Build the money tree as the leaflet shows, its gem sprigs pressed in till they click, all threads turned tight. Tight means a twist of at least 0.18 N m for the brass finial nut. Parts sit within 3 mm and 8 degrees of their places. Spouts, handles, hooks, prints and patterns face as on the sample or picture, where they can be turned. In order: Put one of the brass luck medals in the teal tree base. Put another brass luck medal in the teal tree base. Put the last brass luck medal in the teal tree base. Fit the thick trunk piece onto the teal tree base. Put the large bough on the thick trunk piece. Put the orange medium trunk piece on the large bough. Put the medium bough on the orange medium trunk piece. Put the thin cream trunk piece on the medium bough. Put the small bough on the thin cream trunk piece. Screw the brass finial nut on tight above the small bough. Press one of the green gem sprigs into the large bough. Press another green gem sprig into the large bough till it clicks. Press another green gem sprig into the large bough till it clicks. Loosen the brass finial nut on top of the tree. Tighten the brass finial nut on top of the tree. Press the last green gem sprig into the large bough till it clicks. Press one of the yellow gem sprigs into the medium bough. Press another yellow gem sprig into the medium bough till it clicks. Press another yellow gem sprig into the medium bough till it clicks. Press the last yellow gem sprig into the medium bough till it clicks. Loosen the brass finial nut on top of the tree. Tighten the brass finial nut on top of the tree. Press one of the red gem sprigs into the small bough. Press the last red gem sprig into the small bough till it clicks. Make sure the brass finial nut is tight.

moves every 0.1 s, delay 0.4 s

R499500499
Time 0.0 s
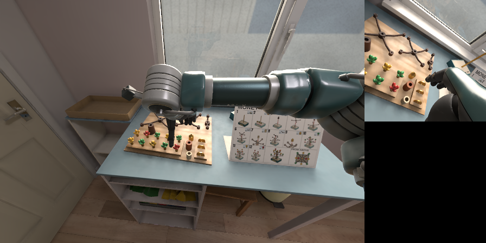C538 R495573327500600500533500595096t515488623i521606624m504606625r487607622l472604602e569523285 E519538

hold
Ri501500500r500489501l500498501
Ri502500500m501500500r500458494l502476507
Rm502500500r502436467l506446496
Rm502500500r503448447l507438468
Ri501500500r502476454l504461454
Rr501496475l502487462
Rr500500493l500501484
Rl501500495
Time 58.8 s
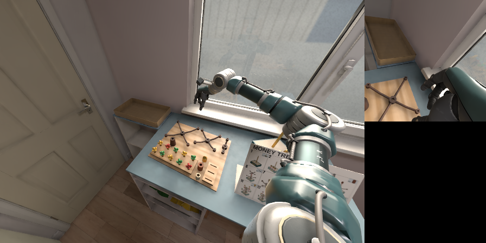C540 R523595399478598497471496596043t515508627i522589628m505544600r490540566l479539559e590561311 E470540

R496503497t500510501i500495501m500501498
R490511497500501501500t500515501i500490501
R482521496499503503500t500513500i500490500
R475530494499504504500t500511500
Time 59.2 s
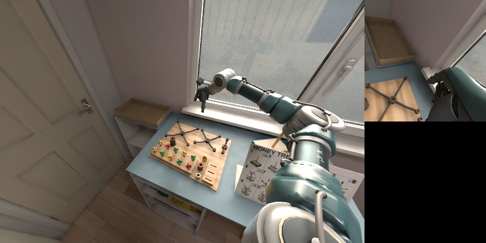C540 R523595399478598497471496596070t516488623i515604624m506543576r490540566l479539559e590561311 E470540

R471535493499504505500t500505500i500492499
R470537493499505506500t500504500i499500500
R470538493498505506500t500516499i500488500m500500498r500500499l500500499
R470538493498505506500t499503500i500497500m500499500r500500501l500499500
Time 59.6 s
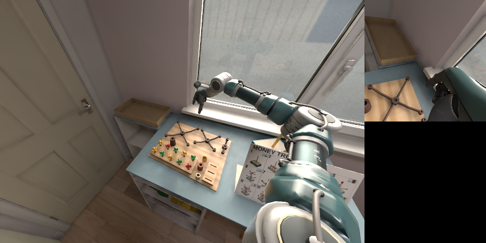C540 R520599399477597497472496596054t516500625i515595627m506544574r490540566l479539559e589562312 E470540

R470538494499506507500m500500501
R470538493499506507500i500501500m500500501r500500501l500500501e484514509
R471539493499506506500
R472539494499505506500
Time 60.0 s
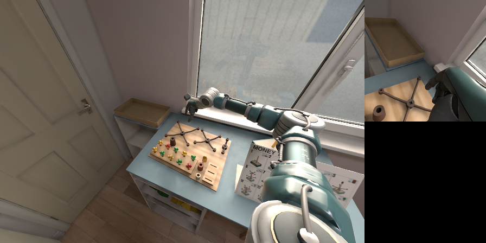C540 R505616397468595497480497598040t516510624i515587626m506544574r490540566l479539559e585567315 E470540

R475541494498505506500
R478541494498505506500
R484536495499504504500
R492527496500502502500
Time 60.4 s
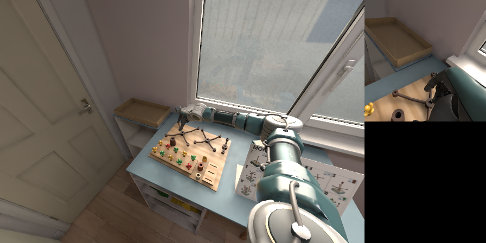C540 R492633395458591497489498599038t515510624i515583626m506544574r490540567l478539560e578574319 E470540

R497516497500501501500
R499506498500501501500
hold
hold
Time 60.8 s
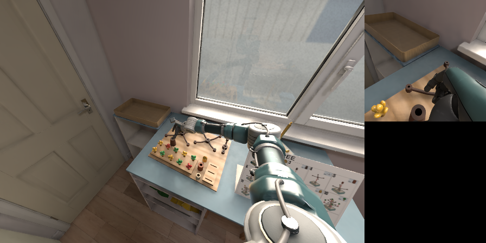C540 R483651393451587498496500600038t515510624i515583626m506544574r490540567l478539560e571584321 E470540

hold
hold
hold
R500498499
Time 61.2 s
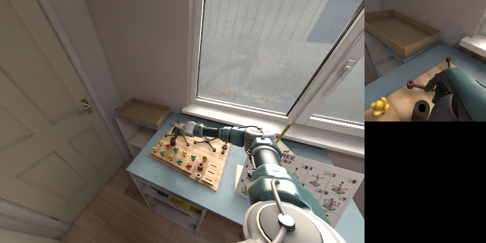C540 R482655393450586498497500600038t515510624i515583626m506544574r490540567l478539560e569587320 E470540

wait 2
R500500498t500501500
R500504497501500500500t500505500i500496500
R501508497
R500511496t500505500i500496500
R500513497t500504500i500495500
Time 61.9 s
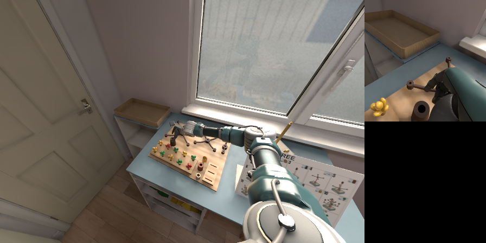C540 R482655393450587498497500600038t515510624i515583626m506544574r490540567l478539560e569587320 E470540

R500512497i500495500e496503501
R500507498t500504500i500494500
R499503498t500504500i500494500
R500503498t500504500i500494500
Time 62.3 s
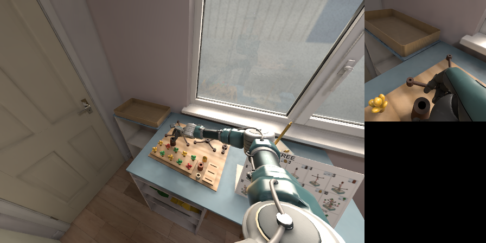C540 R482659393450586499497500600031t515515624i515579626m506544574r490540567l478539560e569588320 E470540

Rt500504500i500494500
Rt500504500i500494500
Rt500505500i500496500
Rt500503499i500495499r500500499
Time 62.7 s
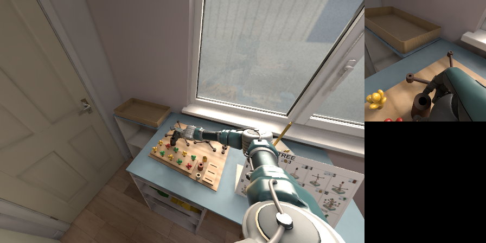C540 R482662393450586499497500600023t515520625i515572626m506543574r490540567l478539560e568589320 E470540

R500498498t501509498i501490497m500500498r500500497l501500498
R503489498501502499500t501515496i502484495m500500497
R508479497501505500500t502518496i503483495m500500497r500500497l501500497
R522472495500510500500t502519496i503483495m500500497r500500497l501500497
R536470494500515500500m500500497r500500497
